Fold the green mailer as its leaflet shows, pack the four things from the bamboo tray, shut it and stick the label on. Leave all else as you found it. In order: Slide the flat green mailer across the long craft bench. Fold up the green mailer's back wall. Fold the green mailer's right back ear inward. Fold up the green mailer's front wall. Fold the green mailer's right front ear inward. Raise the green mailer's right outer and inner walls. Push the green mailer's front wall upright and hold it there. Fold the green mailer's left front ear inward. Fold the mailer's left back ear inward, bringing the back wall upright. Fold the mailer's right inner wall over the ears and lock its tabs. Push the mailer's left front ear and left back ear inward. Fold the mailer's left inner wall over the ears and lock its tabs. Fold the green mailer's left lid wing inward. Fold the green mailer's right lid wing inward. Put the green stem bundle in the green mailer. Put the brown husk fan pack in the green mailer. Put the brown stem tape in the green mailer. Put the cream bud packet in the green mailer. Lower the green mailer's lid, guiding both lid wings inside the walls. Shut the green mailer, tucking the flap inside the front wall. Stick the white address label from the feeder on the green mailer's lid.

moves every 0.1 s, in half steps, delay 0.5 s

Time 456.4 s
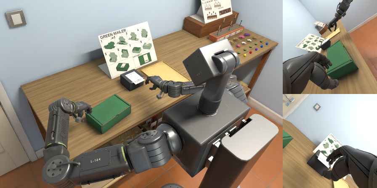C542 R523713505464582544448443563025t512521604i520558606m505558605r492534556l482533550e627685483 L443709436507599512453513413041t512488604i518434605m503434605r490433602l477431592e446671340

R470536559523500519500
R466540564524500522500
R466540564526500522500
R467540562526500522500
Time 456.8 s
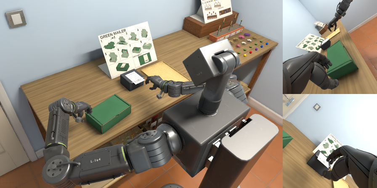C542 R523712505464582544448443563025t512521605i520558606m505559605r492534556l482533550e627685483 L443709436507599512453513413041t512488604i518434605m503434605r490433602l477431592e447671340

R470530553522500516500
R471518545515500512500e459520496
R472508536510500508500
R473502533506500507500t500503500i500496500m500497500
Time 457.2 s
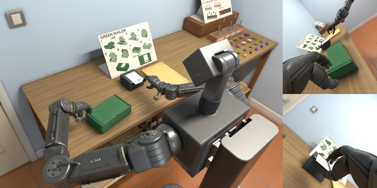C542 R518717514457573553454432556026t512521605i520558606m505559605r492534556l482533550e624689482 L443709436507599512453513413041t512488604i518434605m503434605r490433602l477431592e446672340

R483500524505500504500t500505500i500494500m500495500
R491494512t500505500i500494500m500495500
R499490502t500505500i500493500m500495500
R503490499t500504500i500493500m500495500
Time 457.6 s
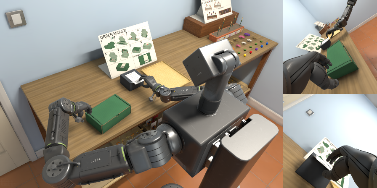C542 R512722525449560562462420546026t512521605i520558606m505559605r492534556l482533550e615696480 L443709436507599512453513413041t512488604i518434605m503434605r490433602l477431592e446671340

R503490497t500504500i500493499m500495500
R503490499t500505500i500493499m500495500
R503490499t500505500i500495500m500495500
R503488499t500505500m500495500
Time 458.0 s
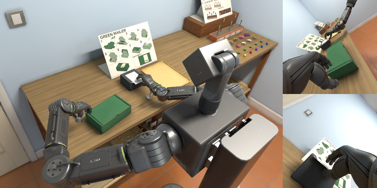C542 R508722529448557563464418544016t512525605i520553606m505554605r492534556l482533550e612696480 L443709436507599512453513413041t512488604i518434605m503434605r490433602l477431592e446671340

R503488499t500505500m500495500
R503490497t500503499i499497499m500499499
Rt501508497i499494498m500498498r500500498l500500499
R503492499t502513494i498491496m499495496l501500498
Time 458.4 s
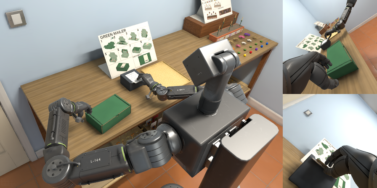C542 R508721529448557563464418544003t513530605i520544605m505548605r492534556l482533550e613696480 L443709436507599512453513413041t512488604i518434605m503434605r490433602l477431592e446671340

R503480499498500499500t502515494r500500497
R500464500497500497500i497491496m499494497l501500498
R500452500497500497500m500495498r500500498l501500498
R500448500495500496500r500500498l500500498
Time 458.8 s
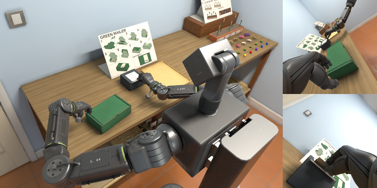C542 R509719529448557563464418544000t512533605i520543606m505544605r492534556l482533550e613695480 L443709436507599512453513413041t512488604i518434605m503434605r490433602l477431592e446671340

R499448502r500500498l500500498e502470518
R502444501495500496500
R510424489m499494497r500500498l500500498
R519408477
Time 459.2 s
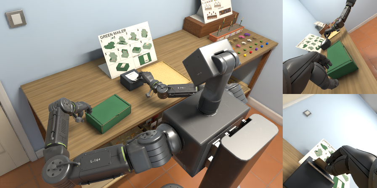C542 R508717529448558563463419545000t513534604i521542605m505543604r492534553l483533548e614694481 L443709436507599512453513413041t512488604i518434605m503434605r490433602l477431592e446671340

R519424477
Rr500501498l500501499
hold
hold
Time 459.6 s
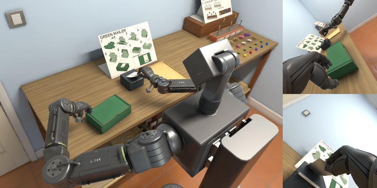C542 R508708529450561562462421547000t513534604i520542605m506543604r492534551l482533546e615690484 L443709436507599512453513413041t512488604i518434605m503434605r490433602l477431592e446671340

hold
hold
R478498460501496503500e478508501
R452498421503492503500e456522497
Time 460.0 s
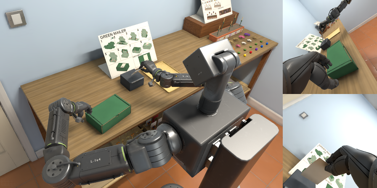C542 R511696526450562561461421548000t512534604i520542605m505543604r492534549l482533544e618684486 L443709436507599512453514413041t512488604i518434605m503434605r490433602l477431592e446671340

R433498392505490504500e437534492
R428498384507490505500e428540486
R426500381506490507500e423540483
R426500381504490506500e418540479
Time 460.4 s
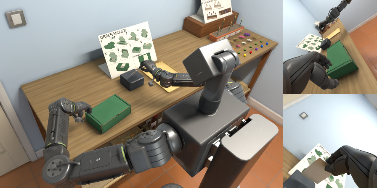C542 R511696526450562561461421548000t512534604i520542605m505543604r492534548l482534544e618684486 L443709436507599512453513413041t512488604i518434605m503434605r490433602l477431592e446671340

R428500382504490506500e416538473
R428498382504490506500e414536468 L501502503
R428500382505488504500e413538459 L501516522495498502500
R429500385505490504500e416550444 L499530538492496505500
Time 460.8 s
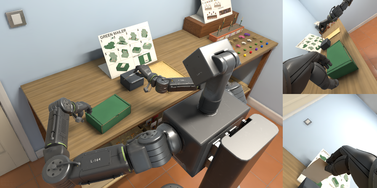C542 R501695511446559560460419544000t512534604i520542605m505543604r492534548l482534544e610689485 L443709436507599512453513413041t512488604i518434605m503434605r490433602l477431592e446671340

R437510398506492507500e429556431 L500528536
R445522412507496509500e442560421 L501516522
R452530421507498509500e451550425
R459530425507498509500e453536436
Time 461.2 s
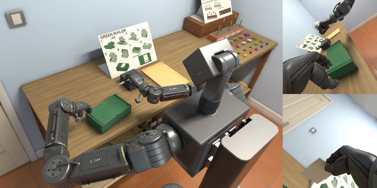C542 R488696491441556559461417539000t512534604i520542605m505543604r492534548l482534544e595695481 L443709436507599512453513413041t512488604i518434605m503434605r490433602l477431592e446671341

R472520449
R486510474
hold
R503500499
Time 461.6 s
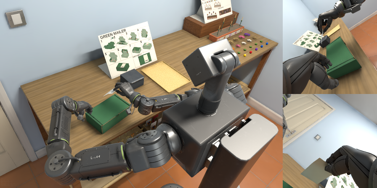C542 R475698471436551558462414534000t512534604i520542605m505543604r492534548l482534544e580707466 L442714442505600508455509411041t512488604i518434605m503434605r490433602l477431592e446674347

hold
hold
hold
hold
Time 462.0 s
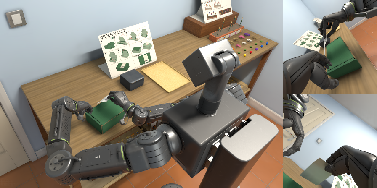C542 R470701463434547559465412532000t512534604i520542605m505543604r492534548l482534544e576709461 L442714441504600508455509411041t512488604i518434605m503434605r490433602l477431592e446674347

R504498501
hold
R504498501
hold
hold
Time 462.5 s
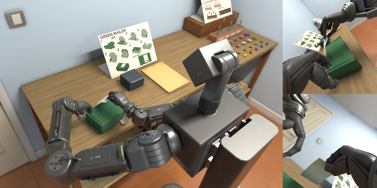C542 R470701463434547559465412532000t512534604i520542605m505543604r492534548l482534544e576709461 L442714441504600508455509411041t512488604i518434605m503434605r490433602l477431592e446674347

R504516499496510505500
R505534498492520510500e489528453
R512548490492518510500e501538441
R521552482e514536450
R527554478e525532456
R527556480500502500500e528530459 L511500506
R523560483e523524466 L535506532497502503500
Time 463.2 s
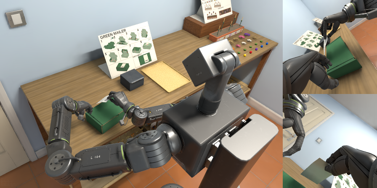C542 R470703464435547560467412533000t512534604i520542605m505543604r492534548l482534544e576710461 L442714442504600508455509411041t512488604i518434605m503434605r490433602l477431592e446674347

R517558487e515518476 L564516564494506504500
R512542491 L587522587492510504500
L596524597492510505500
L600524599492510505500
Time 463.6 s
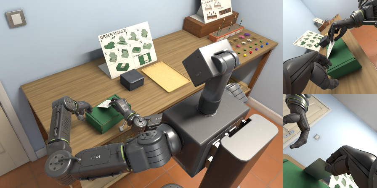C542 R474713461438547563472412538000t512534604i520542605m505543604r492534548l482534544e579717450 L442714442504600508455509411041t512488604i518434605m503434605r490433602l477431592e446674347

L594524592493508506500
L568530565496506505500
Rt501511496i498494497m500495497r500501499l500501499 L537532533
R503496499t500504499i499498499m500498499r500501500l500501500 L514526509
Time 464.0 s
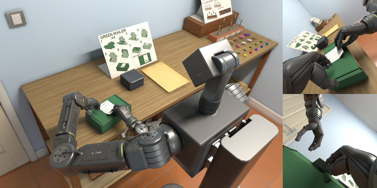C542 R475721459438547563472412538000t512534604i520542605m505543604r492534548l482534544e582719447 L452717452503600504451505413041t512488604i518434605m503434605r490433602l477431592e447676356

R503494497t500499500i500501500m500501500r500499500l500500501 L504516499500500500500
R503492497t500499500i500502500m500502500r500499500l500499501 Lm500497501
R505490498t501499499i500503500m500503500
R509492493t501499499i500503500m500503500
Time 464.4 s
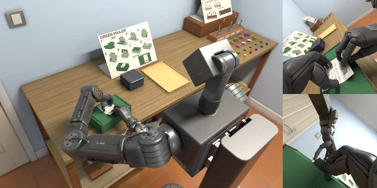C542 R476721459438547563472412538000t513534604i520542605m505543604r492534548l482534544e582719447 L466722466500600500447500415041t512488604i518434605m503434605r490433602l477431592e451680373

R515494488t501497499i500507500m500506500r500500501 Li500498500m501496501
R519496483t501493499i500512501m500509501r500500503l500500502 Li500497500m501495501
R520496482t501494499m500508501r500500506 Lm500495502
R520498482t501495499 Li500497501
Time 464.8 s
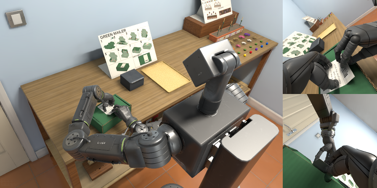C542 R476720459438547563472412538002t512530605i520543605m505545604r492534548l482534544e582719447 L467723467500600500447500415040t512488604i517435605m503436604r490433602l477431592e452681374

R520498482i500502500m500502500l501500501e516510485 Lt499498501m499495502
R520500480r500500502l501500501e521512478
R523498479l500500501e522514474 Lt498498500m499495502
R529498472t499496500l500500501 Li499500500
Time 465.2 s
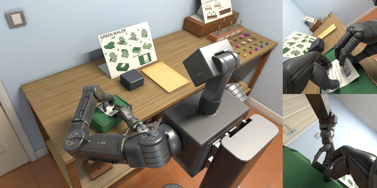C542 R478720457438547563472412538019t513522605i520554606m505554605r492534551l481533546e583720447 L467723467500600500447500415042t514489604i518434605m504435604r490433602l477431592e452681374

R533498467r500500501l500500501 Lt497498500
R534498470l500500501 Lt497498500i500501500
R534498472t499502500l500499503e530512477
R534498472t500504500e534516466 Li500502500
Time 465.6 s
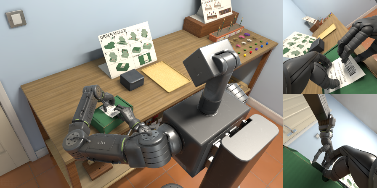C542 R480720455438547563472412538021t514522604i520556606m505556605r492534554l482533547e585721445 L467722467500600501447501415043t515489605i518432606m504433605r490433602l477431592e452681374

R532498471e533514467 Lt497498499i500502499m499497502
R522498480e523508479
R512500491 Lt496498499i500502499
Li500500501
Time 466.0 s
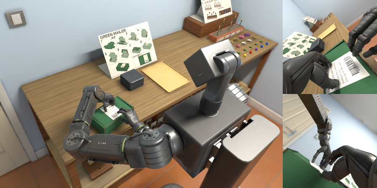C542 R486720450438547563472412538025t513519604i520556606m505556605r492534555l482533548e590723442 L467722467500600501447501415043t514488605i518432606m503433605r490433602l477431592e452681375

Lt498499500i500499500
Rt500500501 Lt499499500i500499500
hold
hold
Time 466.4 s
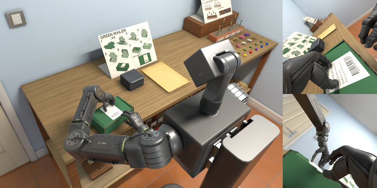C542 R490719445438547563472412538021t513523604i520556606m505556605r492534555l482532550e595725437 L467723467500600501447501415041t512487604i518434605m503433605r490433602l477431592e452681375

Lt500500501m500497502
R497500501
hold
Lt501501500
Lm499497502
hold
Lt501501500
hold
